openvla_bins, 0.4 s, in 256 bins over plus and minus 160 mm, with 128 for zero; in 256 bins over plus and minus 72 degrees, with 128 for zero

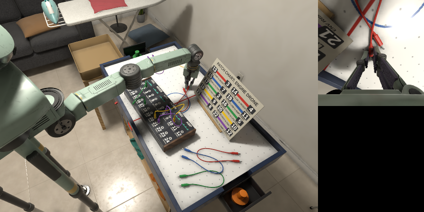R 184 -128 1231, 0 61 80, -94 -27 20, 11. Base. Camera 1660, 0 -63 -78

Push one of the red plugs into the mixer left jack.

133 120 132 134 130 127 50 128 128 128
